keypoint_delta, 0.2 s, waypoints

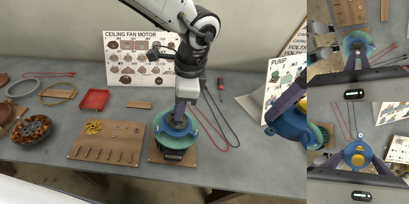R 375 298 213, 0 100 0, 99 0 -12, 108. L 80 354 268, 0 100 0, 13 0 99, 18. Base. Head 15 48. Camera 559, 0 74 67, 100 0 0

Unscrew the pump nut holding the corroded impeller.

R499495499511501500491501502 L500499500511501496489501502 B500500500 E501500
